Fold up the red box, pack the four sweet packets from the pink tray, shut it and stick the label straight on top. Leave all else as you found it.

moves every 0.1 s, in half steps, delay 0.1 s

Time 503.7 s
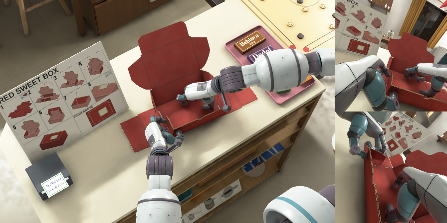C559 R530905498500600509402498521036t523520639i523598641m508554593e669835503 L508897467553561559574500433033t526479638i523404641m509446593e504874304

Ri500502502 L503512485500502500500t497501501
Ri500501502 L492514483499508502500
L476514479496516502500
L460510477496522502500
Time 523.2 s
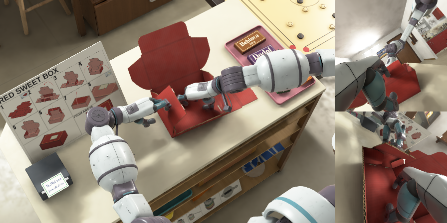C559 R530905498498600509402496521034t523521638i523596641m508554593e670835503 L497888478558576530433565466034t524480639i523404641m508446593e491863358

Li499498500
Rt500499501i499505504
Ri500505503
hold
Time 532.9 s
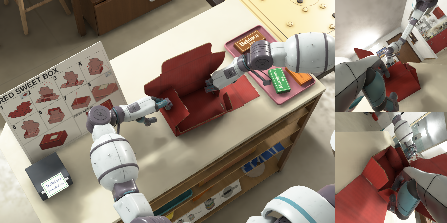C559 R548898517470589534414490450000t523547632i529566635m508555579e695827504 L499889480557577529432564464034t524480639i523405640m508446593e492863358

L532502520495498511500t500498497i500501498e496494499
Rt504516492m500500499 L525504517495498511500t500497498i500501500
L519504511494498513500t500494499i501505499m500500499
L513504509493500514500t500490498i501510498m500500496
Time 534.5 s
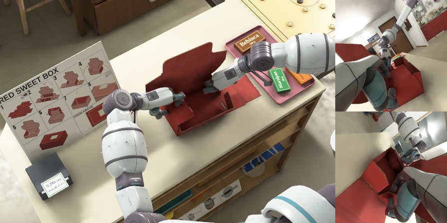C559 R548895515470589534414490450014t524533634i527580635m508554587e697825504 L507889485538590521420543457021t524471633i526414633m508446584e488859359

R513444477498502499500t500502499i499501500m500500505 Lm500500504
R517454485492506497500t500501500 Lm500500503
R522470496483510496500 Lm500500503
R525486505475516495500e519484501 Li499499502
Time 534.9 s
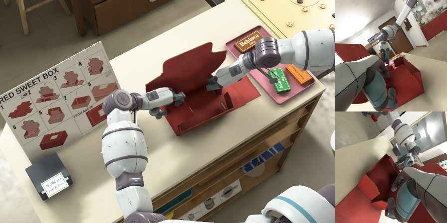C559 R552884511472591532413490452013t524535633i526582635m508554592e701822504 L507889485538590521421543457021t524471633i526414633m508446588e488859359

R529496510470520494500
R531500514468522493500 Lt500501501m500500501
R531502514468522493500 Lt500502501i499496502
R530502513468522493500 Lt500505500i499495501m500500501
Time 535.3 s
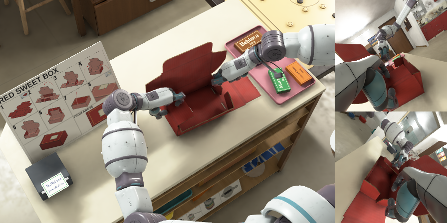C559 R558883512479596516407485468013t524534633i526582635m508554592e705820503 L507889485538590521420543457021t524471633i525414633m508446590e488859359

R531502514468522493500 Lt500503500i499495502m500500503
R530502513471522492500 Lt500503500i499495502
R520502506482514495500 Li499496502
R509502501 Li499496502
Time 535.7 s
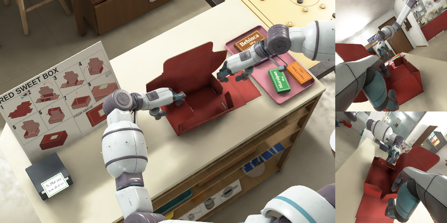C559 R564883513485599499402485485013t524534633i526582635m508554592e709820502 L507889485538590521420543457028t524475633i525409635m508446593e488859359

hold
R500500500500500500500 L500500500500500500500
hold
hold
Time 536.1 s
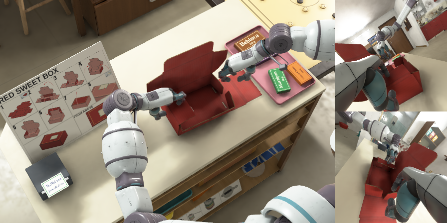C559 R565883513485599497402485486013t524534633i526582635m508554592e709820502 L507889485538590521421543457030t524476633i524406636m508446593e488859359

hold
Li500501500
hold
hold
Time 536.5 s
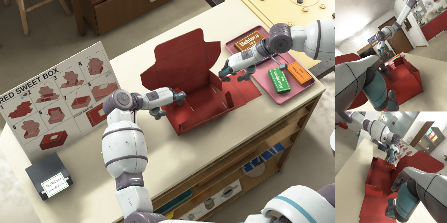C559 R565883513485599497402485486013t524534633i526582635m508554592e709820502 L507889485538590521420543457030t524476633i524406636m508446593e488859359

Li500501499
hold
R503502502496502499500 L501504498i500501499
R507502505489506498500 L503504495499500502500i500501500
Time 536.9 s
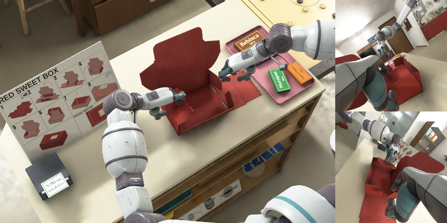C559 R565883513485599497402485487013t524534633i526582635m508554592e709820502 L507889485538590521421543457029t524476633i524407635m508446593e488859359

R516502509482514498500
R525500510475518495500
R533502513470522494500
R533502513468522493500
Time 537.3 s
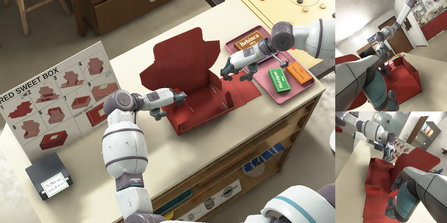C559 R569883514487598485401486498013t524534633i526582635m508554592e712820501 L507889484537591520420542457029t524476633i524408635m508446593e488859358

R534504511468522493500
R533502513468522493500 Li500501501
R531500512470522494500
R531500512470522494500
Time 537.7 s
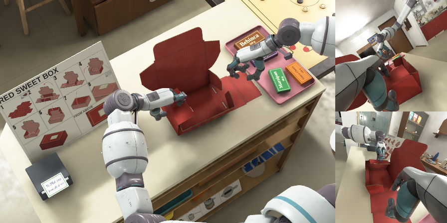C559 R576883516487593466402493516013t524534633i526582635m508554592e717820499 L507889484537591520420542457029t524476633i524408635m508446593e488859358

R528502509476518493500e518492495
R520502506482512495500e511492498
R508500503489506498500
R503500502
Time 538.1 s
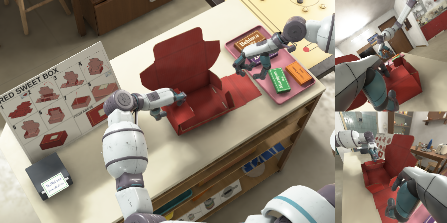C559 R581883517486587453404499528013t524534633i526582635m508554592e719819498 L507889484537591520420543457029t524476633i524408635m508446593e488859358

hold
Li500501500
hold
Rt500500501i500501501
Rt500491509i499514505m500503509
Rt500466518i499540508m498522534
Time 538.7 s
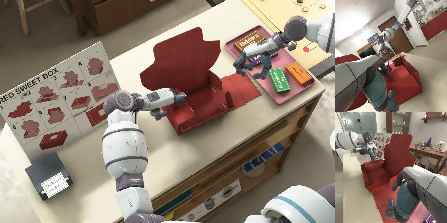C559 R581883517486587452404500528014t524534634i526583636m508554593e719819498 L507889484537591520420542457029t524476633i524408635m508446593e488859358

Rt498440508i502564499m497566546
Rt497436489i505552493m498588528
Rt496456482i505535488m500574506
Rt498479485i503516492
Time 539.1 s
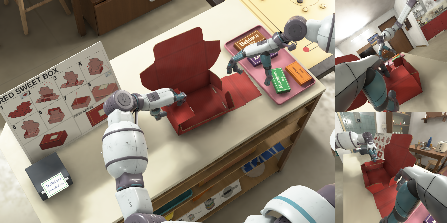C559 R581883517486587452404500528119t522469642i528648637m505630640e719819498 L507889484537591520420542457029t524476633i524408635m508446593e488859358

Rt501492491m500520493
Rt501497496
hold
hold
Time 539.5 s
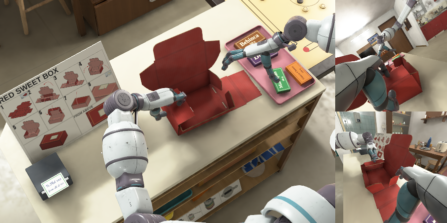C559 R581883517486587452404500528119t521456630i530659631m506660632e719819498 L507889484537591520420542457029t524476633i524408635m508446593e488859358

Re501516496 Li500500499
Re500532490
Re499540487
Re499538487
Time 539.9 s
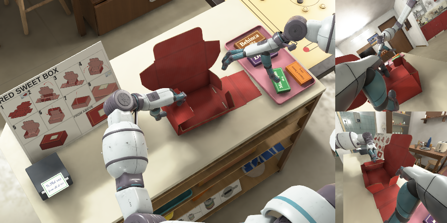C559 R581883517486587452404500528119t521455630i530659631m506660631e719824496 L507889484537591520420542457029t524476633i525408634m508446593e488859358

Re499540487
Re497540486 Li500501501
Re496536488
hold
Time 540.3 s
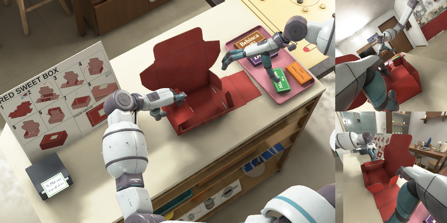C559 R581883517486587452404500529119t521455630i530659631m506660631e719831494 L507889484537591520420542457029t524476633i525408635m508446593e488859358

hold
hold
hold
R499504502497506501500 Li500500501
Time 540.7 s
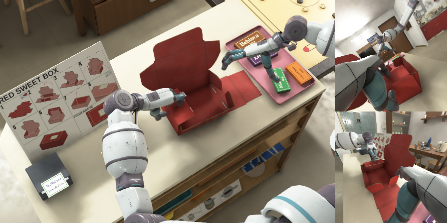C559 R581883517486587452404500528119t521455630i530659631m506660631e719832494 L507889484537591520420542457029t524476633i525408635m508446593e488859358

R498506503495512504500
R498512503491522506500 L500502500
R497516505489530509500
R497520505488534511500
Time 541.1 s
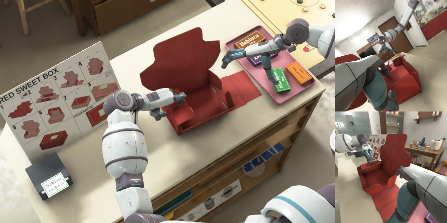C559 R580885518476583450409498541119t521455630i530659631m506660631e722833492 L507889484537591520420542457029t524476633i525408636m508446593e488859358

R497520505486534513500
R495520504486534513500
R492520504486534513500 Li500500499
R494522505488534511500
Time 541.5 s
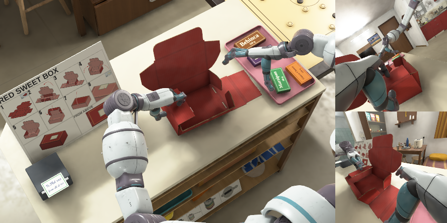C559 R578888519457576451422496562119t521455630i530659631m506660631e728835488 L507889484537591520420542457029t524476633i525408635m508446593e488859358

R495522504488534511500
R495520504488536511500
R493522503488536511500 Li500500501
R490520500488532511500
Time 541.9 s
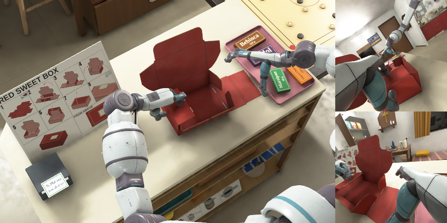C559 R576892520440568457440498580119t521455630i530659631m506660631e731837485 L507889484537591520420542457029t524476633i525408635m508446593e488859358

R485520494486528513500
R467518485489520512500
R449518472492512512500e470564480
R438518470495506511500
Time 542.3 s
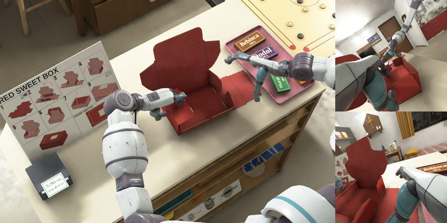C559 R569895517429559461452500588119t521455630i530659631m506660631e729847480 L507889484537591520420542457029t524476633i525408635m508446593e488859358

R441520469496502509500
R449520472495500507500
R455518477497500505500
R462512481
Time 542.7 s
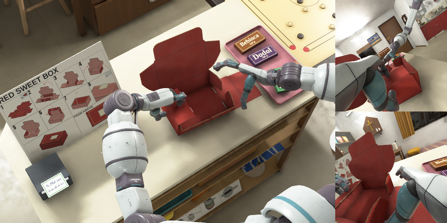C559 R558899512426554460452500588119t521455630i530659631m506660631e721857478 L507889484537591520420542457029t524476633i525408635m508446593e488859358

R466506482t500502501i500499501m500498502
R471500482t500506504i500495505m500495505
R474502485m500495505
R484500491499500502500t500505504i500495505m500495505
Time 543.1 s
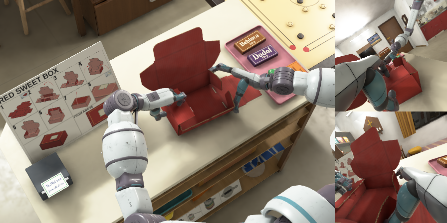C559 R552900508426554460452500588119t521459632i530656634m506656636e716863476 L507889484537591520420542457029t524476633i525408635m508446593e488859358

R495498497t501504505i500500499m500495505
Rt501504506i500501499m500495505
R501498498t501504506m500495505
Rt500500498m500494504
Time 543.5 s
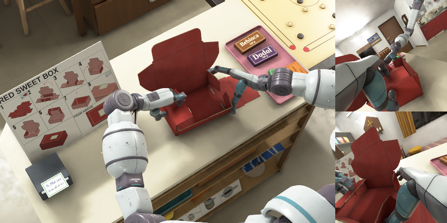C559 R552899508425553459452500588119t521461637i530657634m506650642e716863476 L507889484537591520420542457029t524476633i525408635m508446593e488859358

R500498500m500494504
Rm500494504
R500498500t501502501i500498501m500499500
Rt500509507i500494504m500497500 Li499500500
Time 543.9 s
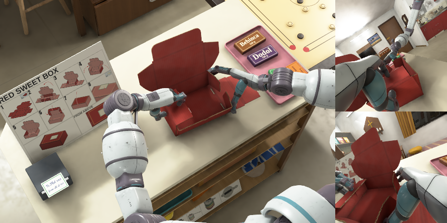C559 R552899508425553460453500588119t521461634i529656634m505645645e716863476 L507889484537591520420542457029t524476633i525408635m508446593e488859358

R500500500t500516510i500489506m500494500
Rt501521512i500486507m501491502
Rt501514507i500490504 Li500500499
Rt501506504i500497501 Lt500499499
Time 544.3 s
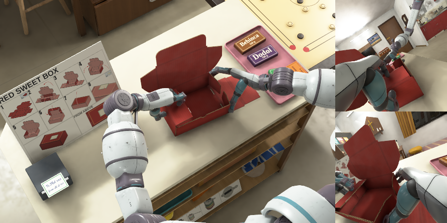C559 R552898508426553459452500588119t521474643i530644640m506639646e716862476 L507889484537591520420542457030t524476634i524408635m508446593e488859358

Rt501499500i500502499m500498501
Rt500496498i500505498m500499501
Rt500498499i500502501m500497503
Ri500499502 Li500501501
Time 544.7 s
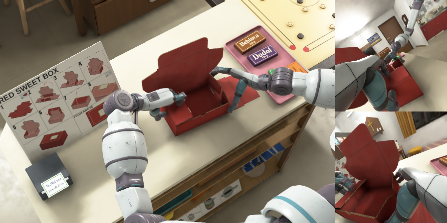C559 R552899508425553460453500588119t521471643i530648639m506640647e716863476 L507889484537591520420542457030t524476633i524407634m508446593e488859358

Rt500501501i500499502m500499502
R498502496t500503501i500498502m500498502 Lt500498500i500502501
hold
R495500497t500504502m500496502
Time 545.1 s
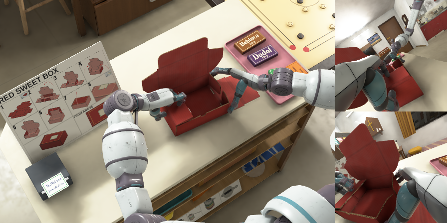C559 R552899508425553460453500588119t521472643i530646642m505641648e716864475 L507889484537591520420542457029t524476633i524408635m508446593e488859358

Rt500504502i500498502m501495502
Rt501505502i500497502m501494502
R498502496t502506502i500496502 Lt499499499
Rt501507503i500496502m501493502
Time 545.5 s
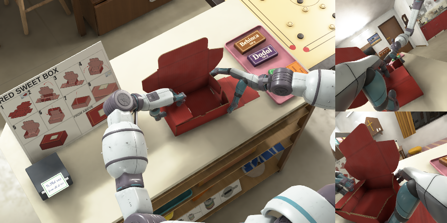C559 R552899508425553460453500588119t521474644i530645643m505641649e716864475 L507889484537591520420542457028t525476633i524408636m508446593e488859358

Rt501508503i500496502m501492502 Li499500499
hold
R497502498t501510504i500496502m501492503
hold
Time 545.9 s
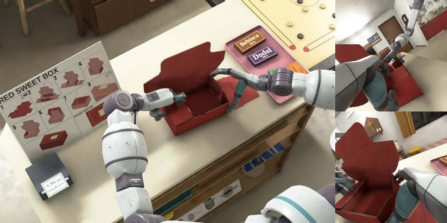C559 R552899507425553460453500588119t521475644i530642645m505640649e716864475 L507889484537591520420542457029t524476633i525408635m508446593e488859358

Rt501511504i500496502m501490503
Rt501512505 Lt499500500i500502500
Rt501513505i500496502m501489503 L505506503497502505500t500498500m500500499
Rt502514505i499495502 L508510503493502510500t500497500i500503500m500500498
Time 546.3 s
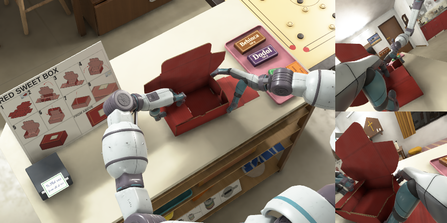C559 R552898508425553460453500588119t521475645i530641645m505640650e716864475 L507889484536591520420541457029t524476633i525409635m508446593e488859358

Rt502516505m501488503 L509512504489502519500m500500497
Rt502517505i500494502 L511514502486502527500m500500497
L511514502484502530500m500500497
Rt502518506i500493503m501486503 L509516501484500530500
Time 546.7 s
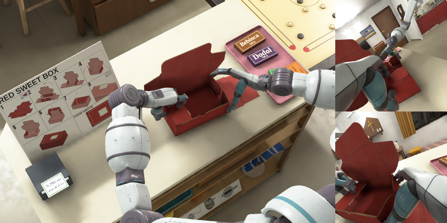C559 R552899508425553460453500588119t521476645i530641645m505640650e716864475 L507892484520597511414523455027t524475634i525411634m508446589e486855361

Rt501519506i499492503 L506512502485500526500t500497500i500501500
L502512501489500519500t500496499i500501500m500500499
Rt501521506i499492503m501485503 L500508500493500514500t500498499i500499500
Rt502523506i499491503 L498508499495500511500i500499500
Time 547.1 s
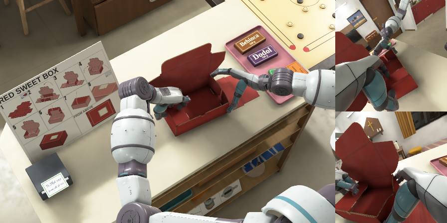C559 R552898508425553460453500588119t521476646i530641646m505640650e716864475 L507893483506600503412507453025t524474633i525412634m508446588e484851363

L498506499493500510500t500499500
Rt502524506i499490503m501484503 L498506499494500508500t500497500i500503501
Rt501525507i499489504 L497504498m500500501
L497504498
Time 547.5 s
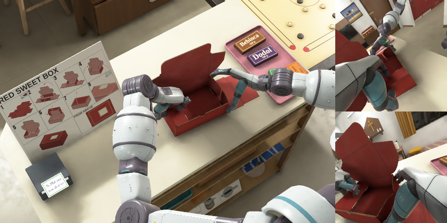C559 R552899507425553460453500588119t522476646i530640645m506640650e716864475 L506894483501600500412501453024t524473633i525412634m508446588e484850364

Rt501527507m500483503 L497504498499500502500t501497500i501503500
L497504498
Rt501529507i499488504m500482503 L495504497
L494504498t500497499i500503499
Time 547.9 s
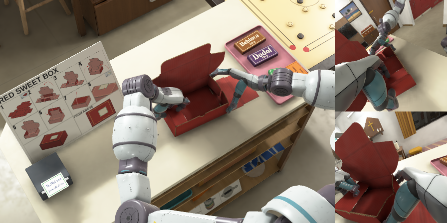C559 R552899507425553460453499588119t522476646i530640646m505639650e716864475 L506894483500600500412500453022t524471633i526413635m508446589e483850364

Rt501531507i499487504 L494502498i500504499
L495502497t500498500
Rt500533507i499486504m501481503 L493502495
Lt500498500
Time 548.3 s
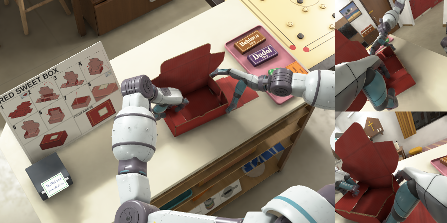C559 R551899507425553460452499588119t522476646i530640646m506640650e715864475 L505894482500600500412500453019t524469633i525414634m508446589e483850364

L494502498
Lt500498500
hold
hold
L497504498501500498500
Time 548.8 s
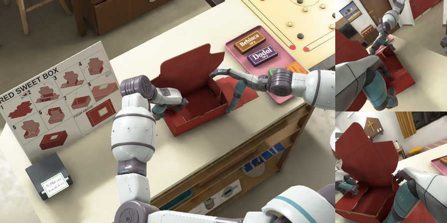C559 R551899507425553460453500588119t522477646i530640646m506640650e715864475 L505894482500600500412500453018t524468633i525414634m508446589e483849364

L495508497502500497500m500500499
L492514497505500493500
L492516497504500491500m500500498e501506488
L491518496505500489500m500500498
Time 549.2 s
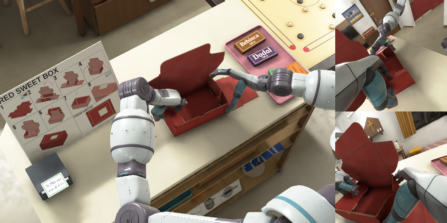C559 R551899507425553460453500588119t522477646i530640646m506640650e715864475 L504895482505600502412505453017t524467633i526415634m508445587e484851362

L488522496505500489500t500499499i500503500m500500498
L486526495506500487500
Rt498532507m500480504 L485530494506500487500t500498500m500501499
L485530494504498488500i500502501m500502499
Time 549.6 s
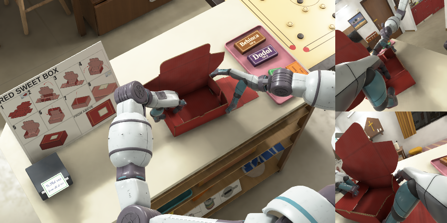C559 R551898507425553460453499588119t523477646i531640646m506640650e715864475 L504896482511599507412513455017t524467632i526418634m508442582e484853361

L488530496501498491500
hold
R499504504498500499500 Li500501500
L486528495
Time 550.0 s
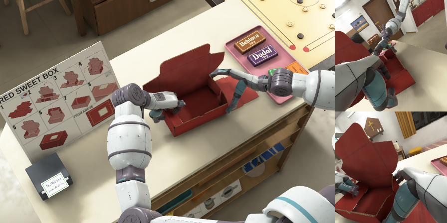C559 R551898507425553460453499588119t523477646i531640646m506640650e715864475 L504897482513599508412515455018t524467633i526418634m508441581e485853360

hold
hold
R496504502500500500500t496532506i498487504m501479503
hold
hold
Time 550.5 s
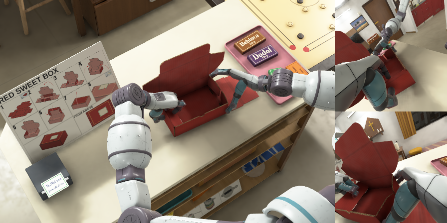C559 R551898507425553460453499588119t523477646i530641645m506640650e715865475 L504897482512599508412515455018t524467633i526418634m508441581e485853360

hold
Rt498519505i499492503m500487503 L486526495501498491500t500497499i500502500
Rt500503501i500499501m500498501 L486524495502498489500t501491497i501507498m501504502
Rt500499500i500500499m500501500 L486522495503498485500t501490496i502508497
Rt499499499i499500499m500500499 L486520495505498482500t501488496i502510497
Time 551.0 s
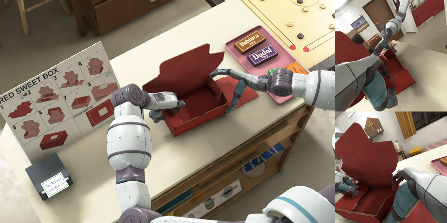C559 R551898507425553461453499588119t525476646i531642645m507641650e715865475 L504896482514599509412517455017t525467633i526419634m509441581e485854360

Rt498499499i499500499m500500499 L488516496506498480500
R499502502498500499500t502499499i499501499m499501499 L494514498506498480500t501487496i501507498m500504501
R519496511501500496500t505496497i500504497m499504497 L498512499504498483500i501506498
R541490521503500492500t499491495i499510492m499508492 L500512500504500488500t501484494i501508497
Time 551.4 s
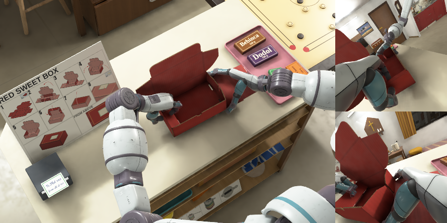C559 R551898507426554460453500588119t526474645i530644643m507642649e716863476 L503896481523596513414527455013t525467634i527424633m509442581e486856358

R562486530504502491500t496488490i500514489m499514487
R571486532505502489500t492489486i500512490m499516483 Lt501483493m500502499
R579488533505500489500t494490486m499511486
R579484530505498489500m500510487 Lt501483493i501505498
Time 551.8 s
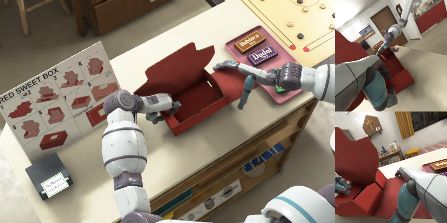C559 R564896513429560463454500589119t510466638i531659631m506658633e727853477 L503896481525596514415529456010t525465634i527427632m509442581e486856358

R566474517507494486500t511492490m500502498 Lt501483492i501506498
R547462496511486484500t509495493i499500500m500499503e536424522 Lt502483492m500502499
R528450478514480480500t509494494m500497506e520428528 Lt502482492
R516442470516478477500t507494495 Li501507497
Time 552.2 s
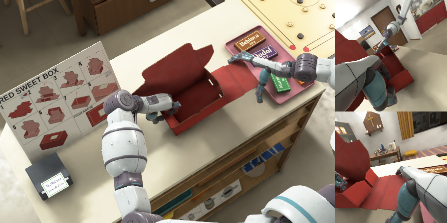C559 R577890515438569464448499586119t516461633i530660630m505662629e735839481 L503897482526596514415529456009t524464633i528428632m509442581e486857358

R511440464517476475500t505494496m500499502
R509440462516476477500t502496498 Li501506498
R508454471511480481500i500498502 Lm500501498
R505470479507486486500 Lt503482491m500501498
